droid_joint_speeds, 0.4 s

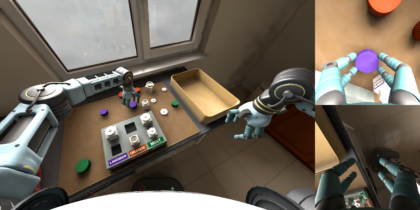R joints 117 93 -108 137 -84 97 39, 324 -322 193, 0 0 -100, -100 -9 0, 53, tips 19 -35 131, 19 34 131, -19 34 131, -19 -34 131. L joints 84 24 -102 61 -88 75 1, 581 165 41, 0 0 -100, 81 -59 0, 46, tips 19 31 131, 19 -32 131, -19 -32 131, -19 31 131. Torso joints 637. Base. Head 0 51. Camera 130 -1 582, 63 0 -78, 0 -100 0

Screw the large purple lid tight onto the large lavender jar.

[0.00, -0.01, 0.00, 0.00, 0.00, 0.00, 0.00, 0.52, 0.000, 0.000, 0.000, 0.000, 0.000, 0.000, 0.000, 0.000, 0.000, 0.000, 0.000, 0.000, -0.02, -0.02, 0.00, -0.03, 0.00, -0.01, -0.01, 0.80, 0.000, -0.036, -0.009, 0.000, 0.054, -0.014, 0.000, 0.053, -0.014, 0.000, -0.052, -0.014, 0.000, 0.000, 0.000, 0.000, 0.00, 0.00]
